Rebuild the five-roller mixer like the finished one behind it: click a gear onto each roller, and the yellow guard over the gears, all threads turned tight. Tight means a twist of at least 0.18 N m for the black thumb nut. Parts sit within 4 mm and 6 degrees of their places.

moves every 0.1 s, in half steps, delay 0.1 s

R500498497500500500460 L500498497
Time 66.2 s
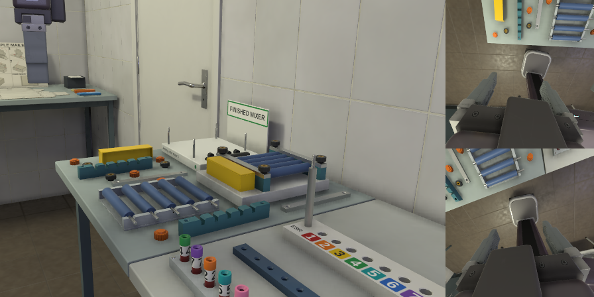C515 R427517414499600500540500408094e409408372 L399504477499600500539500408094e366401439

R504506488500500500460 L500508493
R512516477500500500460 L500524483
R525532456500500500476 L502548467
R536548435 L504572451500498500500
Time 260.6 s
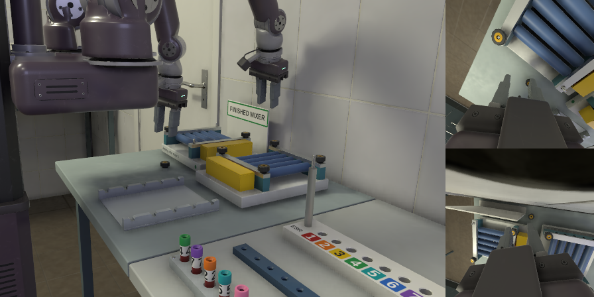C515 R533542537506594533581514443033e498443475 L461564527490599509588513455039e445442515

R515504496508444479500e508498493 L503516455493406485500e506508492
R510518497505466486500 L503526462494418488500e516518495
R502528497502484494500 L503538472496440492500
R498522499 L502542484496464495500
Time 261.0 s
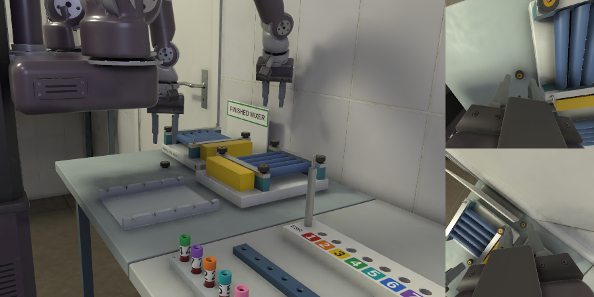C515 R536544536506591540599501483033e501445474 L462570517497600501597502525039e448446513

R498508499 L500540493498484496500
L498528496
L497510498
hold
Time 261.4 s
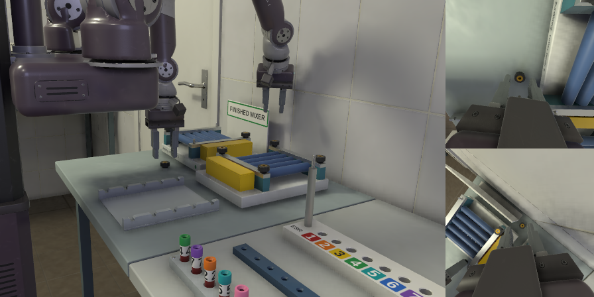C515 R536547536506591540599501484033e501445474 L462577516499600500593501536039e452452513

hold
hold
hold
R500498500
R499498502 L500498500
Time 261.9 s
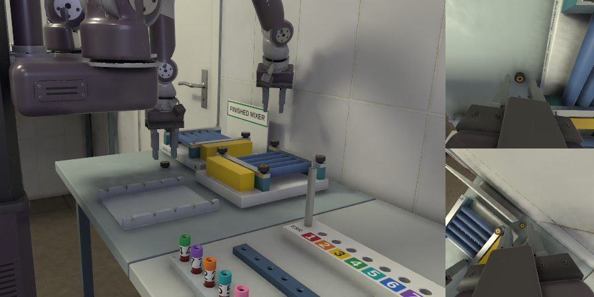C515 R536547536506591540599501484033e501445474 L462577516499600500593501536039e451452513

hold
hold
hold
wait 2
R500522497501498498500 L498504499
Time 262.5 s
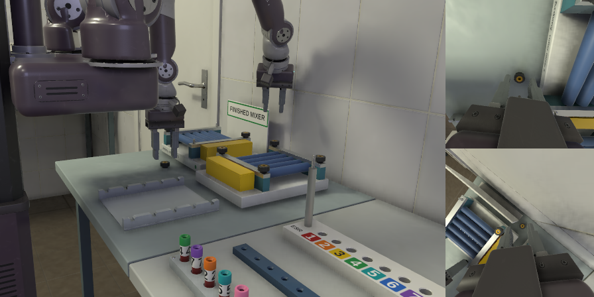C515 R536547536506591540599501484033e501446474 L462577516499600500593501536039e451452514

R498546499 L498510499
R498558499
R498556499
R498554496
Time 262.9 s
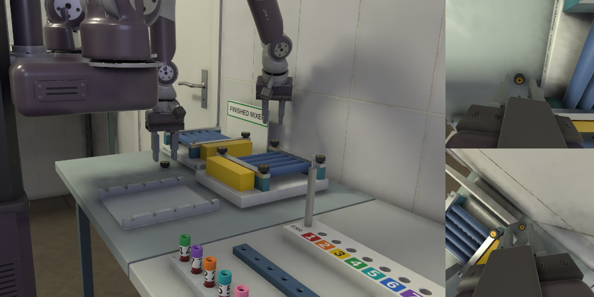C515 R537557537506591541599500485033e503452476 L462579516499600500593501536039e452453514

R497552498
R498554499
R498554499
R500556497
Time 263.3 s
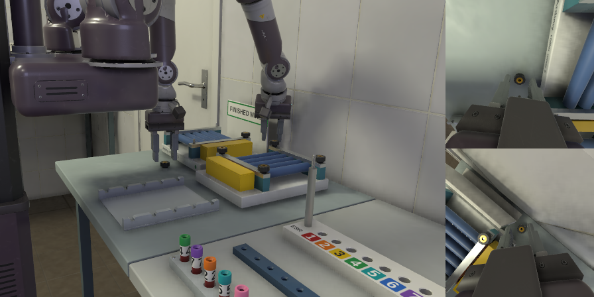C515 R536569536506591540599500485033e504462478 L462579516500600500593501536039e452453514

R500552497 L498502499
R498542499 L498512499
R498530499 L498522499
R498522499 L497522498e520520507
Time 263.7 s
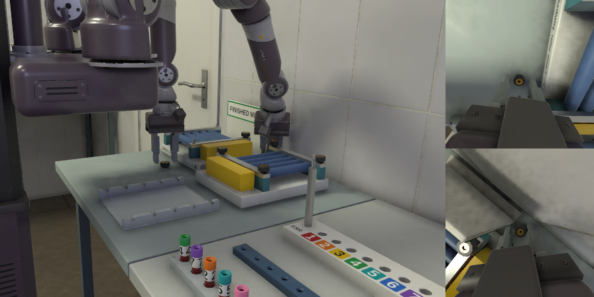C515 R536581536506591540599500485033e506473479 L462582516499600500593501536039e453456514

R498514499 L498514499e520514507
R498508499 L498506499e512508504
L498502499
hold
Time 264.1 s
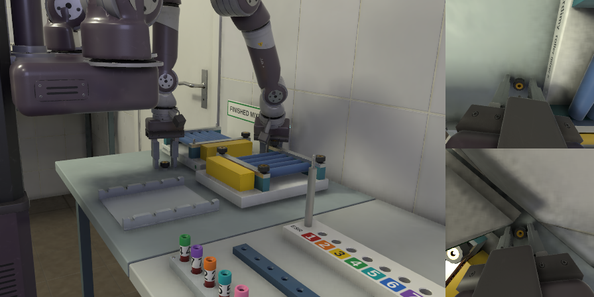C515 R536583536506591541599500485033e506476480 L462584516499600500593501536039e456457515

R500496497500500500467 L498498499500500500461
hold
R498498499
hold
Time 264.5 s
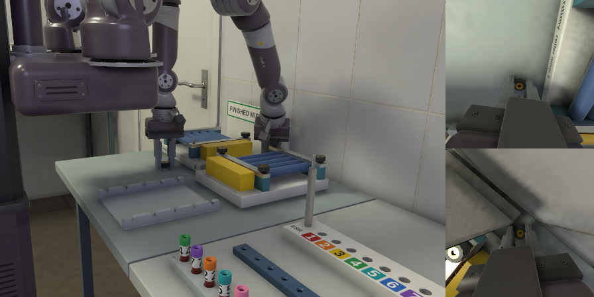C515 R536583536506591540599500485025e506475480 L462584516499600500593501536025e456457515

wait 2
R498478499 L500478500
R500452497 L502454504500498500500
R498420496 L511434518500490500500
R497394498 L521426538500480500500
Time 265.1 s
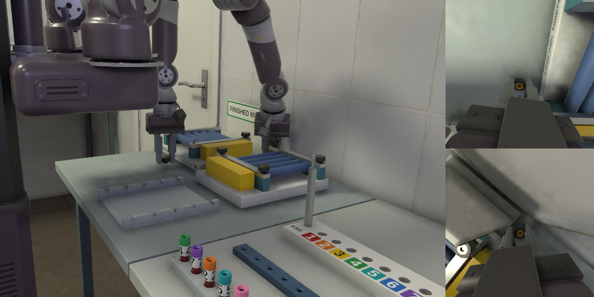C515 R536576536506591541599500485025e505467478 L463577517500600500593501538025e452449515

R497378498 L539434569500468500500
R498374496 L554448595500458500500e484480543
R494390495497500500500 L562460608502452501500
R484412491494500501500 L562462611502450501500
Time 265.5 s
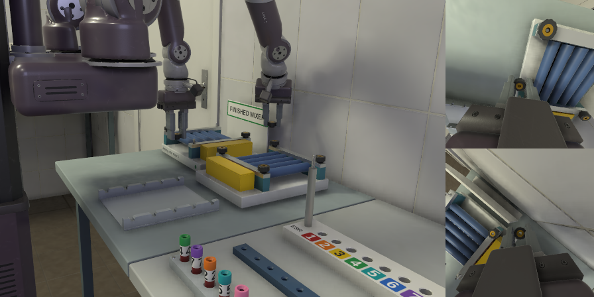C515 R536550536507591541599500485025e501446474 L472564533500600499580501560025e449443524

R460444483492500501500 L564462612502448501500
R433470473488500503500 L563464614503448500500
R406494463482502504500 L559466608503450500500
R387508454478502503500 L556470599501454498500
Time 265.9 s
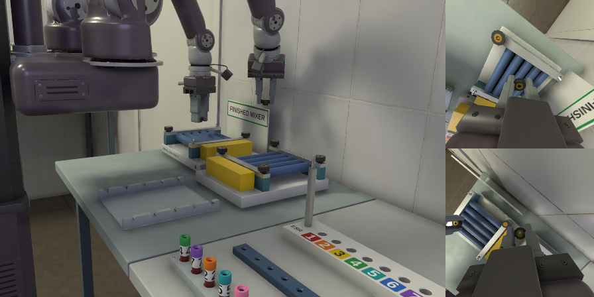C515 R526540532506594535599500484025e492435472 L486557557499600499551501586025e453445535

R378514450474502505500 L543490576501466498500
R376518449471504506500 L531512553503476500500
R379522448468504506500 L519528529503486500500
R385526450474504505500 L507534510501494498500
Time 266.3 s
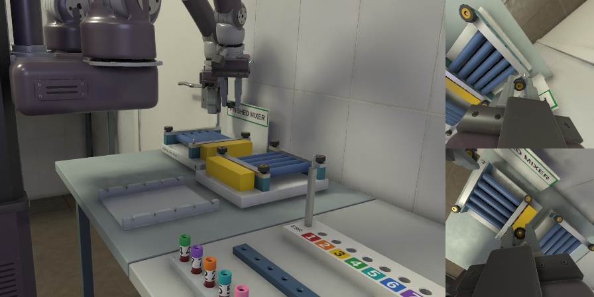C515 R499544522503599516598500482025e479431475 L495556573500600499530501595025e457452542

R412530467507506498500 L502522501501498498500
R438532486540506492500
R466538495549506491500
R487544500540504492500
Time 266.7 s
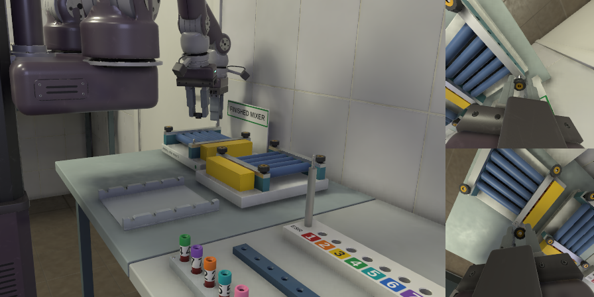C515 R484549517506597522598499478025e473431474 L495561574500600499528501596025e458454543

R493546502522502497500
R496542502
R498526499503500500500
hold
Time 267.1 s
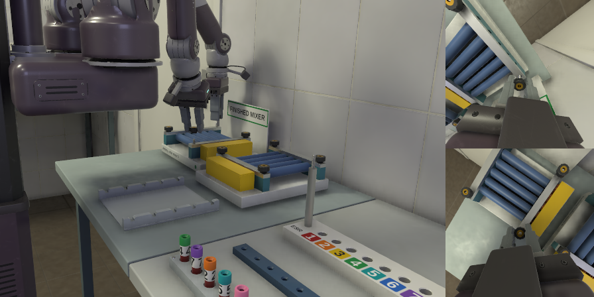C515 R482560517510592539597500476025e473440479 L496561574500600499529501596025e458455543

hold
hold
hold
hold
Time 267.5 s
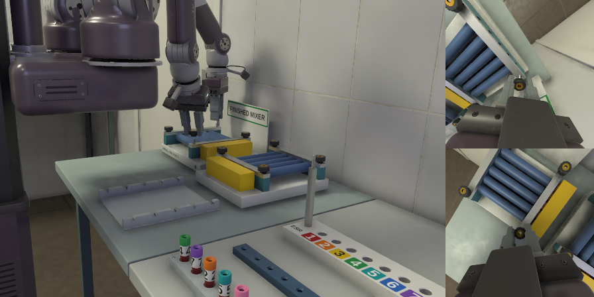C515 R482560517510591540597499476025e473440479 L496561573500600499529501596025e458455543

hold
hold
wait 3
L498498496
hold
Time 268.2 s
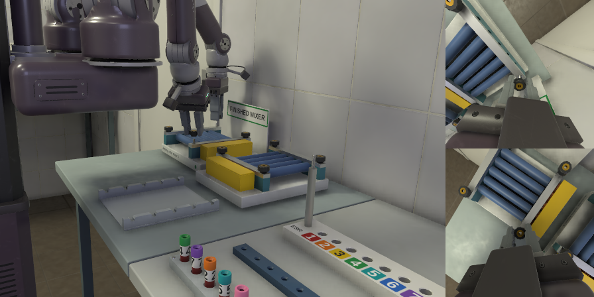C515 R482560517510591539597499476025e473440479 L495561573500600499529501596025e458454543

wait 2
R500500497 L500500497
R501502498 L500504497
R501506498 L500508497502500501500
R500508497 L500510497
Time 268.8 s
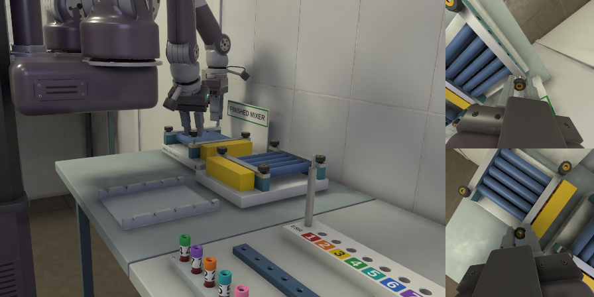C515 R483561517510591539597499476025e473440479 L495561573500600499529501596025e458455543

R500510497 L500510497
R500510497 L498508499
R498508499 L498508499
R500510497 L498510496
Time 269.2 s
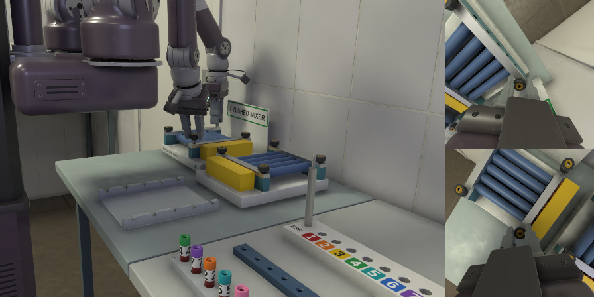C515 R483563517510591540597500476025e473442480 L496564573500600500529500596025e459457543

R500508497 L498510496
R500504497
hold
hold
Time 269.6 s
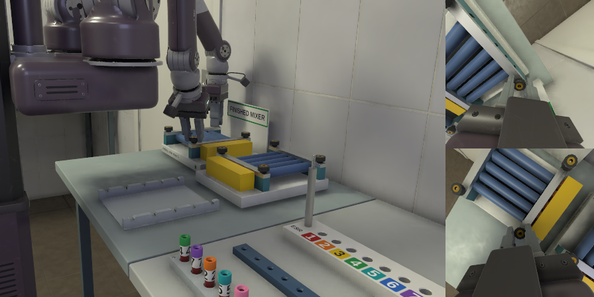C515 R483565517510591539597500476025e473444481 L496566573500600500529500596025e459458543

R500500497500500500510
R500498497497500500508
R501500498485500504500
R500502497472500507500
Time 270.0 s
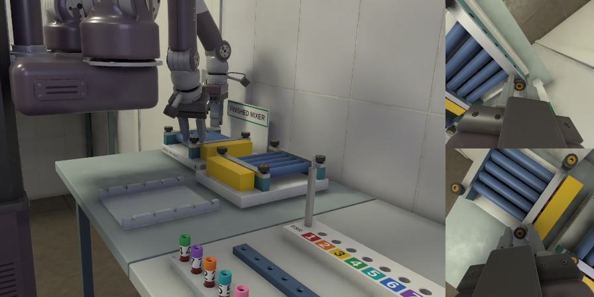C515 R483565517510592539597500476033e474444481 L496566573500600500529500596025e459458543

R501502496465500507500
R500502493462500507500
R499502492464500508500
R499502492467500508500
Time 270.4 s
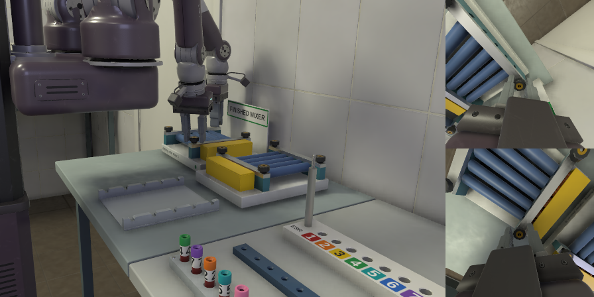C515 R483566517503599512597500476033e475444485 L496566573500600500529500596025e459458543

R499500494479500505500
hold
hold
R498498496500500500486
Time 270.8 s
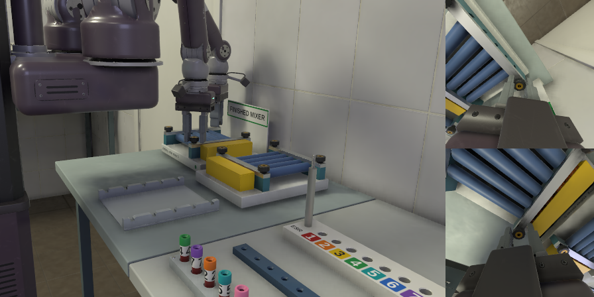C515 R483566516500600500597500476033e475446487 L496566573500600500529500596025e459458543

hold
hold
hold
hold
R500498497500500500492
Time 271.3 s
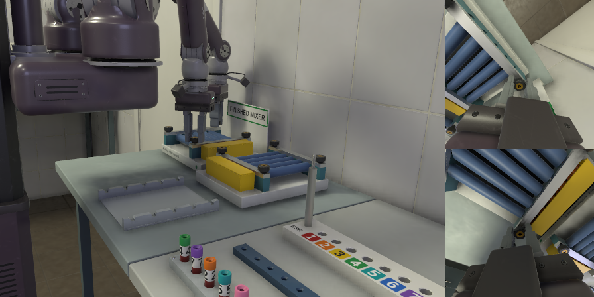C515 R482566516500600499597500476025e475446487 L496566573500600500529500596025e459458543

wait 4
R501498496
hold
hold
L500498497
hold
hold
hold
R501498496500510500500 L498498496500524500500
R501498496500524500500 L498498496500554500500
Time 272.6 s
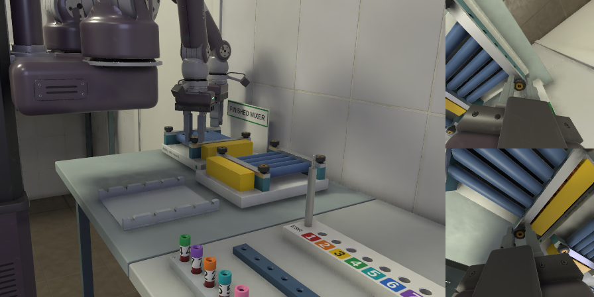C515 R482566516500600499596500474025e475446487 L496566573500600500535500594025e459458543

R501498496500536500500 L498498496500580500500
R501498496501542498500 L498498496500598500500
R501498496501546498500 L498498496500608500500
R501498496500548500500 L498498496500610500500
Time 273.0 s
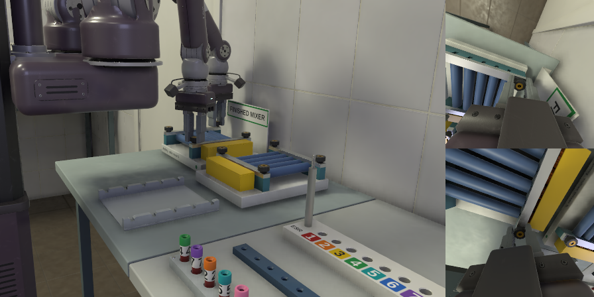C515 R482566516500600500584500446025e475446487 L496566574500600500587500549025e459458544

R501498496500548500500 L498498496500608500500
R501498496501548498500 L498498496500610500500
R501498496501548498500 L498498496500610500500
R501498496500548500500 L498498496500610500500
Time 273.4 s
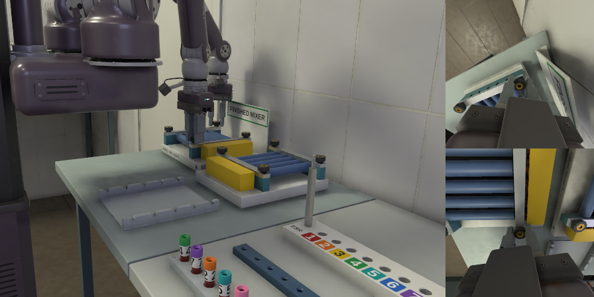C515 R483566516500600500564500423025e475446487 L496566574500600500598500480025e459458544

R501498496500548500500 L498498496500610500500
R501498496501546498500 L498500496500608500500
R501498496500546500500 L498498496500610500500
R501498496500548500500 L498498496500608500500
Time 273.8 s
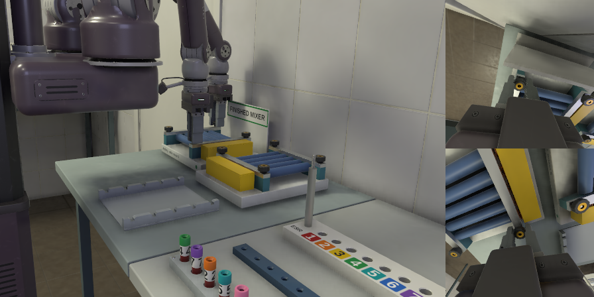C515 R483566516500600500534500406025e475446486 L496566573500600500552500414025e460458544

R501498496501548498500 L496498495500608500500
R500498497501546498500 L496498495501610498500
R500498497500546500500e502500501 L496500495500610500500e497506498
R500498497501548498500 L498500496500610500500
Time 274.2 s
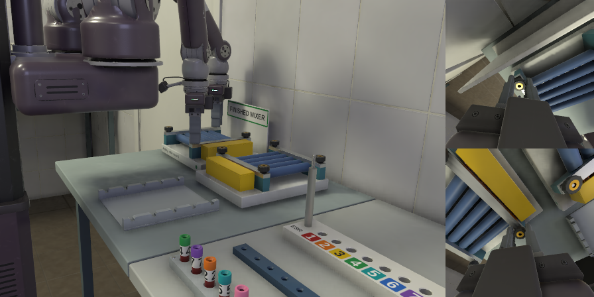C515 R483566516500600499495499400025e475446487 L496566573500600500463500407025e459458544

R500498497501548498500 L498498496500608500500
R500498497500548500500 L497498498502610501500
R500498497502546501500 L497498498500610500500
R500498497503544500500 L497498498500608500500
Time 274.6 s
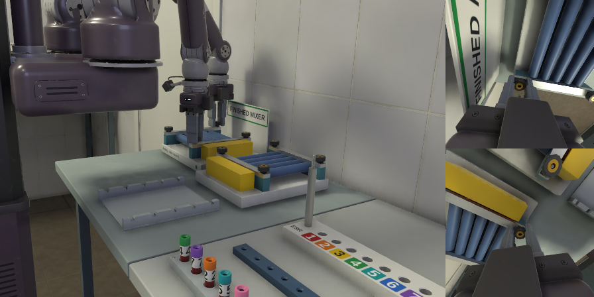C515 R483566516500600500459499409025e475446486 L496566573500600499406499465025e459458544

R500498497501546498500 L497500498501606498500
R500498497501546498500 L497500498501604498500
R500498497501538498500 L497498498501588498500
R500498497500522500510 L498500496500562500510
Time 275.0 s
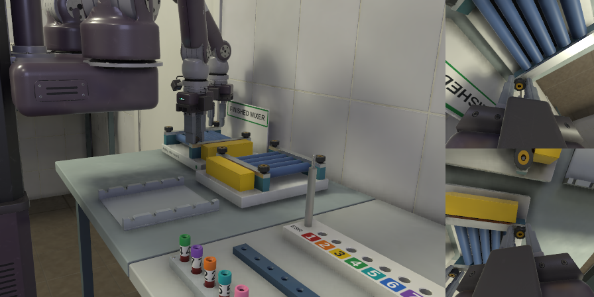C515 R482566516500600500432500426025e475446486 L496566573500600500407500538025e459458544

R500498497500490500508 L498500496500512500508
R500498497501454498500 L500498497501460498500
R500498497501422498500 L501496498501422498500
R500498497500400500500 L500496497500402500500
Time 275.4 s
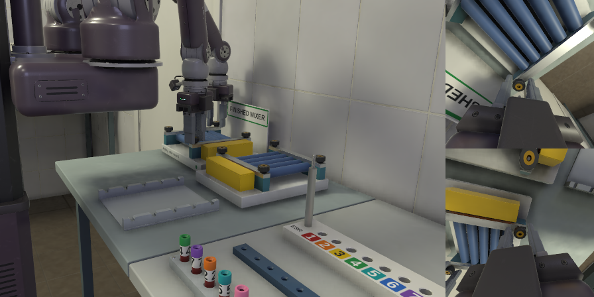C515 R482566516500600500449500414033e475446486 L495566573500600500404500527033e459458544

R501498498500394500500 L500498497500394500500
R501500498500390500500 L500498497500390500500
R500500497500390500500e503502502 L500498497500392500500e497508498
R500498497500392500500 L500498500500392500500
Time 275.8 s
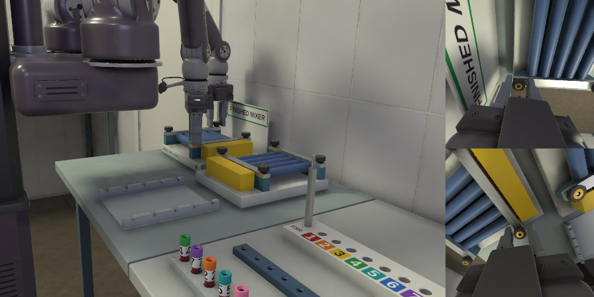C515 R483566516500600500537500407033e475446486 L495566573500600500419500441033e459458543

R498498499500392500500 L498496499500392500500
R498498499498392499500 L500498497499392502500
R500498497498392499500 L500498497500392500500
R500498497499392502500 L500498497500390500500
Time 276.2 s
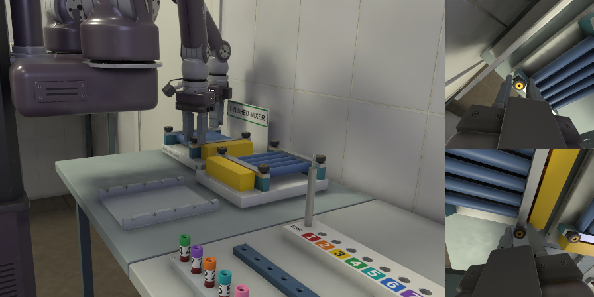C515 R483566516500600500589500454033e475446487 L496566573500600500477500403033e459458544

R500498497499392502500 L500498497500390500500
R500498497500390500500 L500498497500390500500
R498498496500390500500 L500498497500392500500
R498498496500392500500 L498496499500392500500
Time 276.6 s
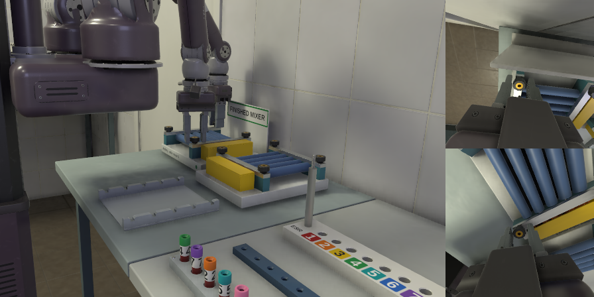C515 R483566516500600500590500543033e475446487 L496566573500600500564500423033e459458544

R500498497500392500500 L498496499500390500500
R500498497500390500500 L500498497500392500500
R500498497500392500500 L500498497500392500500
R500498497500390500500 L500498497500390500500
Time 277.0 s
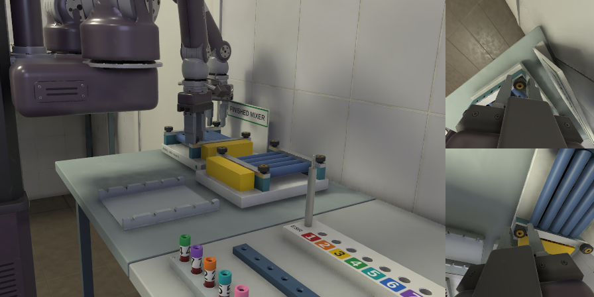C515 R483566516500600500530500596033e475446486 L496566573499600500600501496033e460458544

R500500497500392500500 L498498496500392500500
R498500499500392500500 L498498496500392500500
R500498497500392500500 L500498497501392498500
R500498497500396500486 L500498497501396498486
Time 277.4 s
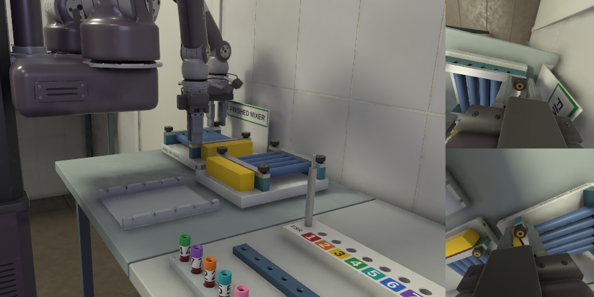C515 R482566516500600500451500587033e475446487 L495566573500600500572500570033e460458544

R500498497500412500500 L500498497500412500500
R499498494500436500500e503500502 L500498497500436500500e497508498
R499498494500464500500 L500498497500464500500
R499498494500488500492 L498496496500488500500
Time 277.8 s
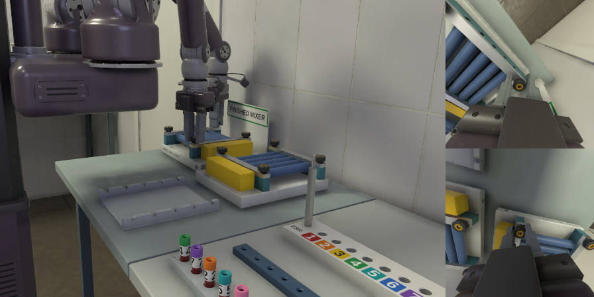C515 R482566516500600500416500554025e475446487 L495566573500600500531501595033e459458544

hold
hold
hold
L500496497500500500492
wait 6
R500498497499526502500 L501494496500526500500
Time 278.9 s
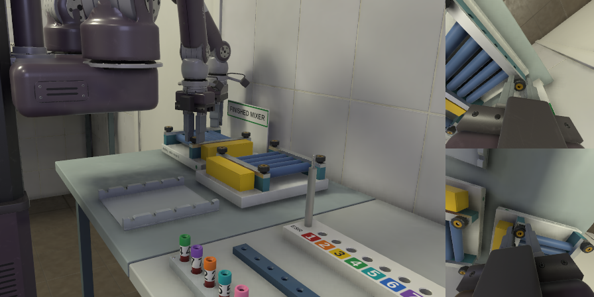C515 R482566516500600500414500551025e475446487 L495566573500600500528501596024e459458544

R500498497500554500500 L499494494500554500500
R500498497500582500500 L499494494500580500500
R500498497500600500500 L499494494500598500500
R500498497501606498500 L499494494501606498500
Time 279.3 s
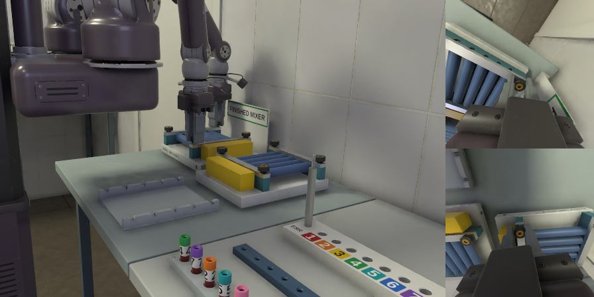C515 R482566516500600499447500585025e475446487 L495566574499600499568501573024e459458544

R500498497501606498500 L499494494501608498500
R500498497501608498500 L499494494500610500500
R498498499501610498500 L499494494500610500500
R498498499501608498500 L499494494500610500500
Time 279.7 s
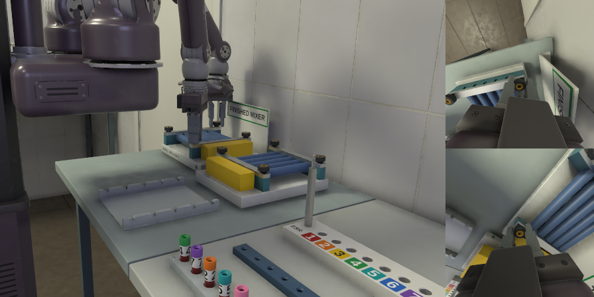C515 R483566516500600499525501597025e475446487 L496566574500600500600500501024e459458544

R498498499501608498500 L499494494500610500500
R498498499501610498500 L498494493500610500500
R500498500501608498500 L498494493500610500500
R500498500501610498500 L498494493500612500500
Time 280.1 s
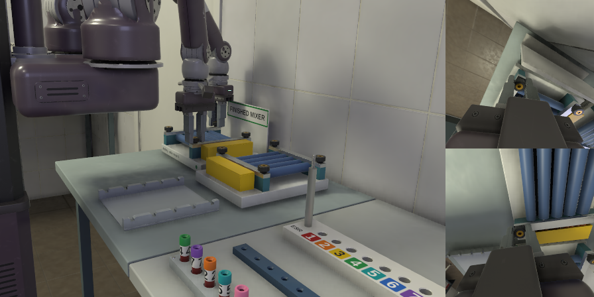C515 R482566516500600499592501538025e475446487 L496566574500600500561500421024e460458544

R500498500501610498500 L498494493500610500500
R500498500501608498500 L496494495500608500500
R500498500502606497500 L496494495500608500500
R501498498502608497500e500502503 L496494495500610500500e495504496
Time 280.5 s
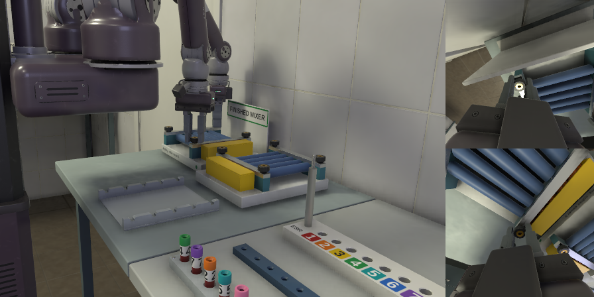C515 R482566516499600499595500467025e475446486 L496566573500600500493500400024e460458544

R501498498501608498500 L496494495500610500500
R501498498501610498500 L496494495500610500500
R501498498501608498500 L498494496500608500500
R501498498501610498500 L498494496500610500500
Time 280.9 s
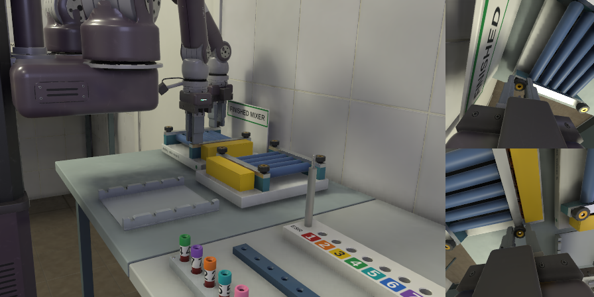C515 R482566516499600500541500409025e475446487 L496566573500600500422499437024e459458543

R501498498501608498500 L498494496500610500500
R501498498501606498500 L497494498501608498500
R501498498501606498500 L497494498501606498500
R502498497500588497500 L498494496500588500500
